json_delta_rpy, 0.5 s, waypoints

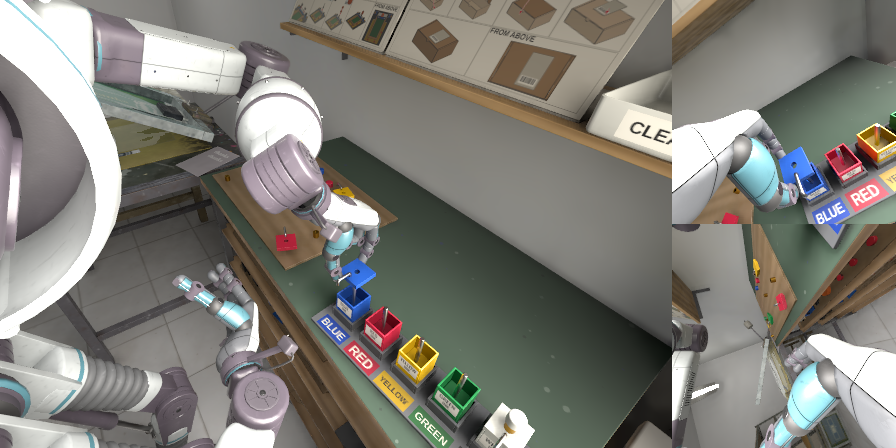R 224 24 907, -29 82 50, 51 57 -64, 119, tips 21 -14 152, 30 130 154, 6 130 155. L 460 -106 930, 0 -1 -100, -99 -12 0, 27, tips 22 -24 153, 22 -89 155, 9 -55 79. Base. Camera 171 -463 1395, 45 63 -63, 83 -56 3

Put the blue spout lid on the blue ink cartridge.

{"right": {"position": {"x": 0.0, "y": 0.2, "z": 0.0}, "thumb": {"thumb_x": -0.1, "thumb_y": 0.1, "thumb_z": 0.0}, "index": {"index_x": 0.0, "index_y": -0.1, "index_z": 0.0}, "middle": {"middle_x": -0.1, "middle_y": -0.1, "middle_z": 0.0}}, "left": {"position": {"x": -1.3, "y": 1.2, "z": -10.1}, "rotation": {"roll": -0.4, "pitch": 0.6, "yaw": 0.6}, "grip": 0.10, "thumb": {"thumb_x": 1.4, "thumb_y": -17.1, "thumb_z": -3.0}, "index": {"index_x": 2.0, "index_y": 16.3, "index_z": -3.3}, "middle": {"middle_x": 0.0, "middle_y": 0.0, "middle_z": -0.1}}, "base": {"forward": 0.1, "left": 0.0, "turn_left": 0.0}}
